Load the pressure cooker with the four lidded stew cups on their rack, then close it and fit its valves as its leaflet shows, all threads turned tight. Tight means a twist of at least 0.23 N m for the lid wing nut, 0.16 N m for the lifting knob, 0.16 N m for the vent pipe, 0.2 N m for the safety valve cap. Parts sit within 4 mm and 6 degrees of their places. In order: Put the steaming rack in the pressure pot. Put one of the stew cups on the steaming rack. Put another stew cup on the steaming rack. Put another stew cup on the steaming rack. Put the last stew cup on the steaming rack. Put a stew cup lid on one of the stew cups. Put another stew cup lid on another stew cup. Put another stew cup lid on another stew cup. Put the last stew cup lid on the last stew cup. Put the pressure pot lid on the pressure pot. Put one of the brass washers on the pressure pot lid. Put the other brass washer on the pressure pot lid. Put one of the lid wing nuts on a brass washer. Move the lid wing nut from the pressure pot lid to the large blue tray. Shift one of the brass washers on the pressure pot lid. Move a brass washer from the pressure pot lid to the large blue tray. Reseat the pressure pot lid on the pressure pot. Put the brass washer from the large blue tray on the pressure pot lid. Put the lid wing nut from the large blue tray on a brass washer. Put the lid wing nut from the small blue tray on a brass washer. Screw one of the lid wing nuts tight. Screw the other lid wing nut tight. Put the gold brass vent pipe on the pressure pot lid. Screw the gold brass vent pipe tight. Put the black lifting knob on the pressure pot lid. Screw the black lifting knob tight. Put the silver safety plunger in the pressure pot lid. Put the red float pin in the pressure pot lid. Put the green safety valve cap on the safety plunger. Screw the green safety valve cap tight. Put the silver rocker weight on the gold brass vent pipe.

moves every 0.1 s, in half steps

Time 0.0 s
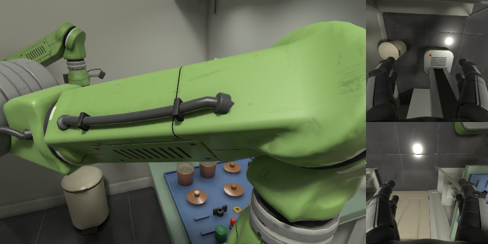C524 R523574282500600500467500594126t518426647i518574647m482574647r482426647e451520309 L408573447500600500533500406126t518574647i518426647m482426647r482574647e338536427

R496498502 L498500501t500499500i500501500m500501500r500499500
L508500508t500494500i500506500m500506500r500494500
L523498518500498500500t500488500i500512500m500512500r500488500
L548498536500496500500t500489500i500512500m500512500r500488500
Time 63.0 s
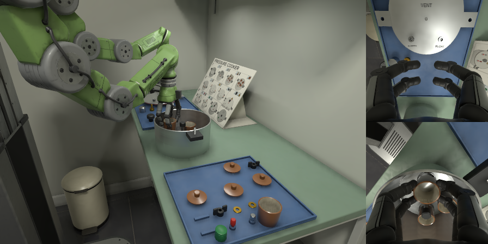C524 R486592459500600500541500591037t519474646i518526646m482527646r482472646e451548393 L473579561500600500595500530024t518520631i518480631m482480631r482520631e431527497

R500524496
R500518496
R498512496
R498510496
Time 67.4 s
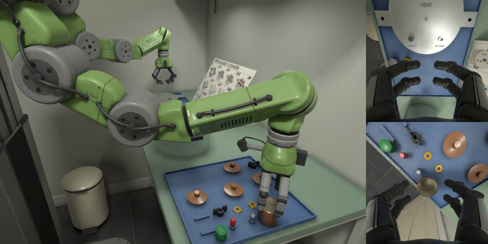C524 R553595354499600501536500593072t518456646i518544647m482544646r482456646e477543354 L473578561500600500595500530024t518520631i518480631m482480631r482520631e430527497

hold
R499502498499498498500
hold
hold
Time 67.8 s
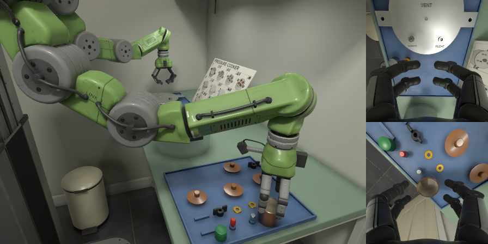C524 R554596354500600500535500594072t518456646i518544647m482544646r482456646e477543354 L473579561500600500595500530024t518520631i518480631m482480631r482520631e430527497

hold
hold
R500504500t500503500i500497500m500497500r500503500
R503512501t500506500i500495500m500495500r500505500
R503522501i500495500m500495500r500505500
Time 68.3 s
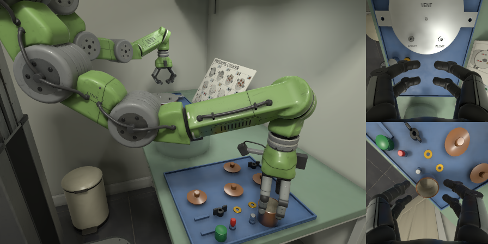C524 R554597354500600500535500594067t518459646i518542647m482542646r482458646e477544354 L473579561500600500595500530024t518520631i518480631m482480631r482520631e430527497

R502526499t500505500i500495500m500495500r500505500
R500524500t500505500i500495500m500495500r500505500
R499516498t500505500i500495500m500495500r500505500
R497510499t500504500i500495500m500495500r500505500
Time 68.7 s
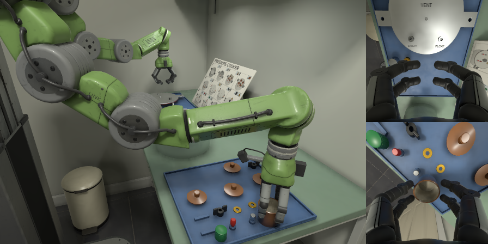C524 R554602355500600500535500594053t518466646i518535647m482536646r482464646e477545354 L473579561500600500595500530024t518520631i518480631m482480631r482520631e430527497

Rt500504500i500495500m500495500r500505500
Rt500504500i500495500m500495500r500505500
Rt500504500i500495500m500495500r500505500
Rt500504500i500495500m500495500r500505500
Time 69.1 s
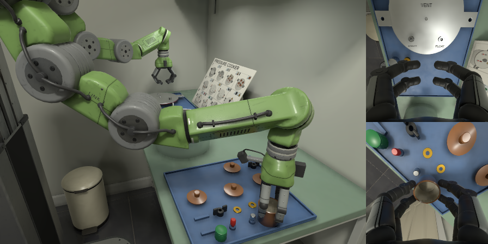C524 R554602355500600500535500594044t518470646i518530647m482530647r482470646e477545354 L473579561500600500595500530024t518520631i518480631m482480631r482520631e430527497

Rt500499500i500495500m500495500r500505500
Ri500499500m500495500r500505500
Rt500504500i500494499m500495499r500505499
Rt500511498i500485496m500486496r500514496
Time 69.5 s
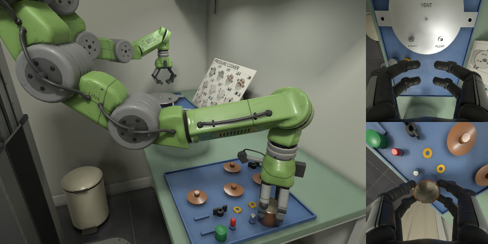C524 R554602355500600500535500594042t518471646i518528647m482528647r482471647e477545354 L473579561500600500595500530024t518520631i518480631m482480631r482520631e430527497

Rt500517495i500477492m500478492r500523492
Rt500516495i500476492m500477492r500524492
R499492498t500516495
R499484498r500522493
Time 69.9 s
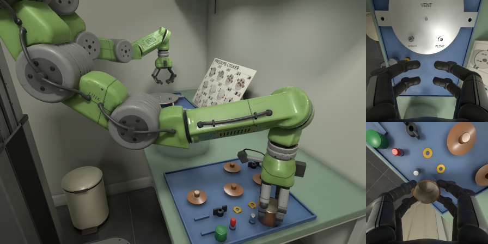C524 R554602355500600500535500594039t519472646i518527646m482526646r482473646e477545354 L473579561500600500595500530024t518520631i518480631m482480631r482520631e430527497

R497474499
R497470499
R497470499
R499476498
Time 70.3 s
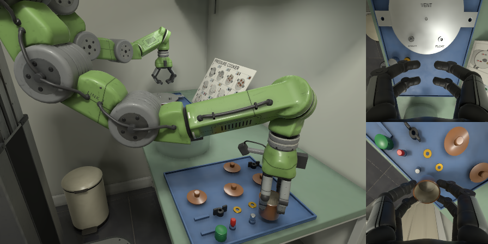C524 R554596355500600500535500594039t519472646i518527646m482526646r482473646e477544354 L473579561500600500595500530024t518520631i518480631m482480631r482520631e430527497

R499486498
hold
hold
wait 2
R491488508500496500500
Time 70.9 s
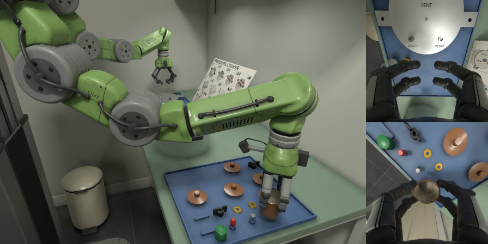C524 R554595355500600500535500594039t519472646i518527646m482526646r482473646e478543354 L473579561500600500595500530024t518520631i518480631m482480631r482520631e430527497

R479474522500490500500
R464462544500480500500
R451454562500470500500
R439448581498460501500
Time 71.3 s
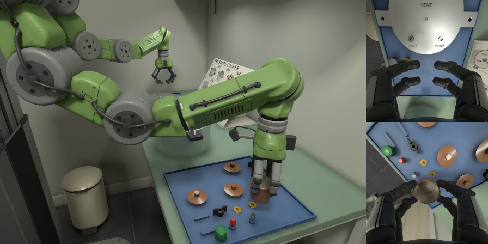C524 R548589363500600500522500597039t519472646i518527646m482526646r482473646e473543357 L473579561500600500595500530024t518520631i518480631m482480631r482520631e430527497

R430446591498454501500
R427446594501452502500
R426446597502452504500
R426448597502452504500
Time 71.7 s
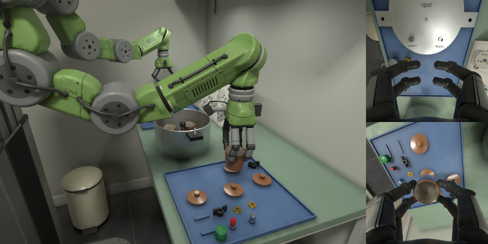C524 R535578382501600499490501599039t519472646i518527646m482526646r482473646e464540364 L473579561500600500595500530024t518520631i518480631m482480631r482520631e431527497

R426450597501452502500
R423452596501452502500
R423454596501452502500
R422462598501450502500
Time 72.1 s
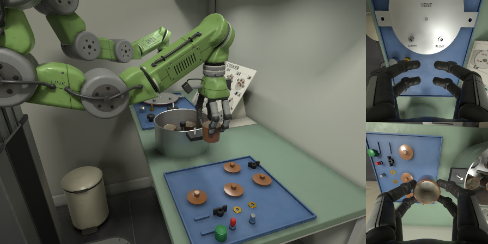C524 R520568403501600500458501591039t519472646i518527646m482526646r482473646e456533369 L473579561500600500595500530024t518520631i518480631m482480631r482520631e431526497

R421474601501450502500i501477492m501479493r501521493
R420492604501448502500
R420508602501448502500
R423526596501450502500
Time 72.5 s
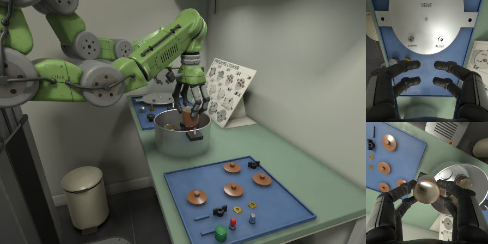C524 R505566424501600499428501570039t519472646i518527646m482526646r482473646e452531375 L473579561500600500595500530024t518520631i518480631m482480631r482520631e431527497

R430542586501454502500
R448554566501466502500
R466562543503480501500
R484572518503492501500
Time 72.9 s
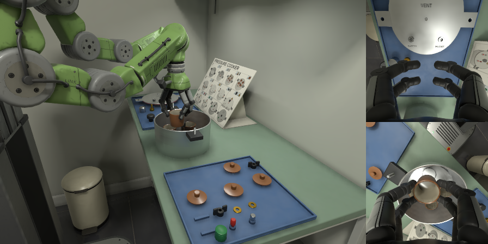C524 R494576439500600498413501550039t519472646i518527646m482526646r482473646e450538381 L473579561500600500595500530024t518520631i518480631m482480631r482520631e431527497

R493576503i501477493m501479494r501521494
R498562496i501477493m501479494r501521494
R498540496t499516495i501477493m501479494r501521494
R498520496502500499500i501477492m501480493r501521493
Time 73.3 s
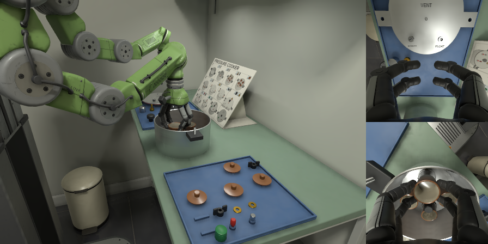C524 R493588440500600499413500549039t519472646i518527646m482526646r482473646e449545380 L473579561500600500595500530024t518520631i518480631m482480631r482520631e431527497

R499508498i501477492m501479493r501521493
Ri501477492m501479493r501521493
Ri501477492m501479493r501521493e496458491
Ri501477492m501479493r501521493e494458492
Ri501477492m501479493r501521493e494458492
R498500496i501477492m501479493r501521493
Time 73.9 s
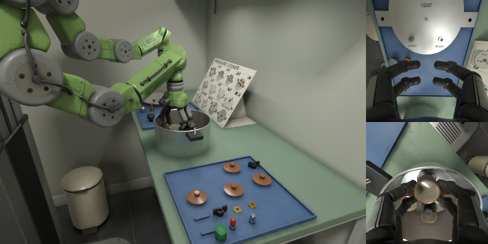C524 R493590440500600499413500549039t518472646i518527646m482526646r482473646e448546380 L473579561500600500595500530024t518520631i518480631m482480631r482520631e431527497

Ri501477492m501479493r501521493
Ri501477492m501479493r501521493
Ri501477492m501479493r501521493
Ri501477492m501479493r501521493
R498506496i501477492m501479493r501521493
R498516494i501477492m501479493r501521493
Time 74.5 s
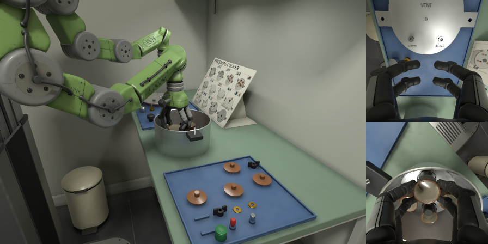C524 R493591440500600499413500549039t518472646i518527646m482526646r482473646e448546380 L473579561500600500595500530024t518520631i518480631m482480631r482520631e431527497

R497522493i501477492m501480493r501521493
R497520493i501477492m501480493r501521493
R498516494i501477492m501479493r501521493
R498512496i501477492m501480493r501521493
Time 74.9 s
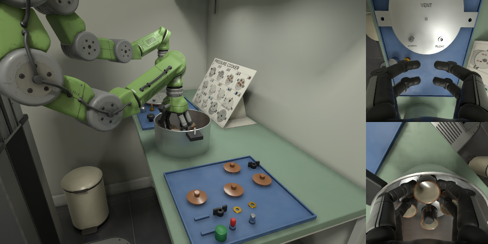C524 R493595439500600499413500549039t518472646i518527646m482526646r482473646e448548379 L473579561500600500595500530024t518520631i518480631m482480631r482520631e431527497

R499510498i501477492m501480493r501521493
R499512498i501477493m501480494r501521494
R499516498i501477493m502480494r502521494
R499514498i502477492m502480493r502521493
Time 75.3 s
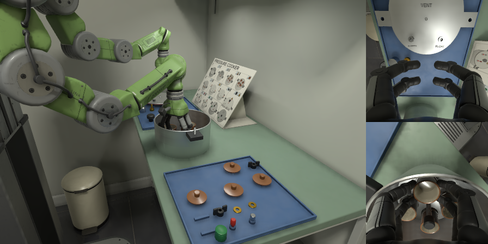C524 R493598439500600499413500549039t518472646i518527646m482526646r482473646e447549378 L473579561500600500595500530024t518520631i518480631m482480631r482520631e431527497

R498510496i502477492m502480493r502521493
Ri502477492m502480493r502521493
Ri502477493m502480494r502521494
Ri502477493m502479494r502521494
Rt500512497i501482495m501484496r501516496
Rt500504499i500494499m500495499r500506499
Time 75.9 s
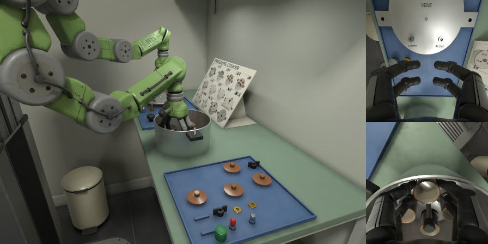C524 R493599439500600500413500549041t519472646i518528646m482527646r482473646e447550378 L473579561500600500595500530024t518520631i518480631m482480631r482520631e431527497

R498500496t500499500i500501500m500501500r500499500
Rt500499500i500501500m500501500r500499500
R498500496t500498500i500501500m500501500r500498500
Rt500498500i500502500m500502500r500498500
R498498496t500494500i500506500m500507500r500494500
R498494496t500493500m500507500r500493500
R500488496t499492500r500495500
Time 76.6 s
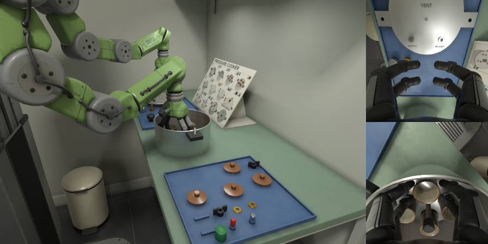C524 R493599439500600499413500549051t519467646i518534647m482533646r482467646e447550378 L473579561500600500595500530024t518520631i518480631m482480631r482520631e431527497

R500474496
R500456496t499495500
R500434496t500499500
R502420495502496499500t500502500
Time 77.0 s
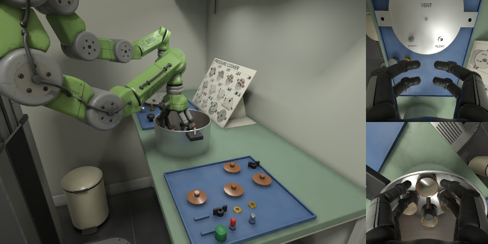C524 R493593439500600499413500549058t518461646i518535646m482535646r482465646e448547379 L473579561500600500595500530024t518520631i518480631m482480631r482520631e431527497

R514424487500474500500t501503500
R529440477498448501500
R544458466498420501500t500502500
R552470458500402500500
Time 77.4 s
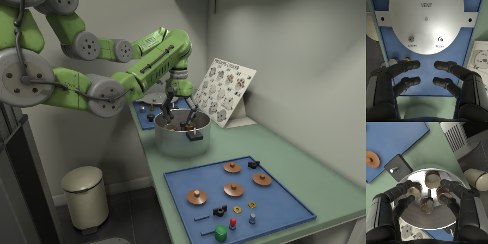C524 R499578435500600500402500518056t519464646i518535646m482535646r482464646e450539379 L473579561500600500595500530024t518520631i518480631m482480631r482520631e431527497

R557476454500392500500
R557480454500390500500
R559484455499390498500
R559488455499390498500
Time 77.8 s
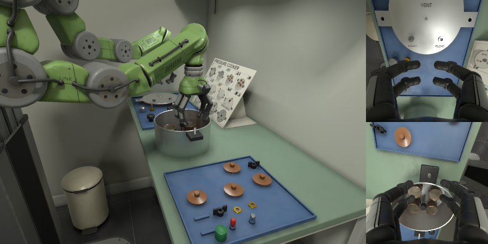C524 R510574426500600500417500445055t518465646i518535646m482535646r482464646e454531376 L473579561500600500595500530024t518520631i518480631m482480631r482520631e431527497

R558498453499390498500
R558512453502390499500
R557524454502390499500
R555534457502390499500
